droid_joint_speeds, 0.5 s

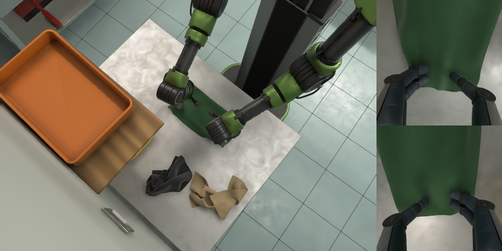R joints -14 4 66 10 -109 14, 371 -130 837, -1 0 -100, 100 0 -1, 39, tips 0 -29 145, 12 27 146, -12 28 146. L joints -21 6 64 14 -108 21, 365 83 838, -1 0 -100, -100 0 1, 38, tips 0 28 145, 12 -27 147, -12 -27 147. Torso joints 842. Base. Camera 729 210 2141, -21 -19 -96, -66 75 0

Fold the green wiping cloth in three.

[-0.01, -0.04, 0.05, 0.01, -0.01, 0.01, 0.80, 0.000, 0.010, 0.000, 0.000, -0.010, 0.000, 0.000, -0.009, 0.000, -0.01, -0.04, 0.05, 0.01, 0.00, 0.01, 0.83, 0.000, -0.011, 0.000, 0.000, 0.013, 0.000, 0.000, 0.013, 0.000, 0.000, 0.000, 0.000, 0.000]
